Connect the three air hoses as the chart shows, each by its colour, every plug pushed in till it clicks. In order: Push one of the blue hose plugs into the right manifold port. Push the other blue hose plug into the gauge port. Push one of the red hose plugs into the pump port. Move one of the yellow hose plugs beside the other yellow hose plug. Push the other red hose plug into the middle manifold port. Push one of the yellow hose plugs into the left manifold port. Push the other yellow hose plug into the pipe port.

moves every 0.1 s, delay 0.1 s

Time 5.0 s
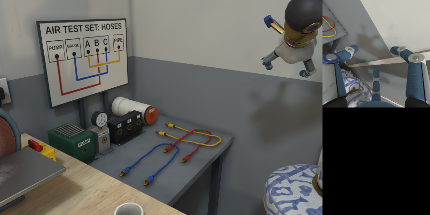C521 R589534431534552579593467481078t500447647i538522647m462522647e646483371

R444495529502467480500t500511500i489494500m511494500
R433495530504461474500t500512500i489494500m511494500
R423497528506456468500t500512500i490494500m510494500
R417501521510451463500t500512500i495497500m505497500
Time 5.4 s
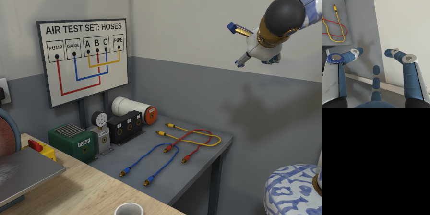C521 R565532444510544590578441520051t500459647i526515647m474515647e636480375

R412506513514448458500t500513500i496498500m504498500
R411513504517446453500t500504500i497498499m503498499
R413523494521444450500t500509496i486492493m514492493
R422534485524442449500t500503500i500500499m500499500
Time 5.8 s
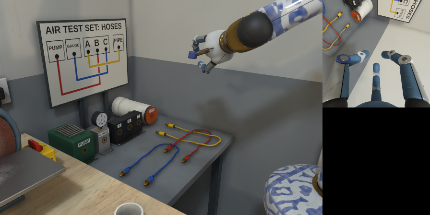C521 R527534451468536588504408539032t500473647i519511647m481511647e620477378

R434545476527442448500t500506499i495497498m505497498
R448554471528442449500t500512496i488493494m512493494
R464560470527444452500t500500501i505503502m495503502e463506504
R481562471525446455500
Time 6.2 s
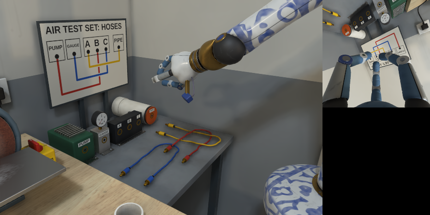C521 R496556440434550556426443464007t500484643i508505642m492504642e598479382

R495561472522448458500t500494503i511506505
R506556478519453463500
R514548483515459469500
R517539488511466474500e480508501
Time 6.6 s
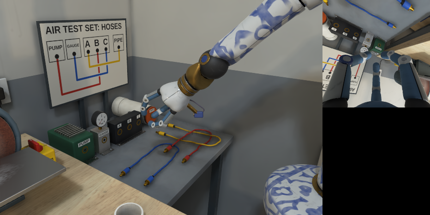C521 R494579429439573531452497413027t500478647i519511647m481511647e588482381

R516529493507474480500e483507497
R513520495505482486500e488505498
R508511498503490492500
R503504500
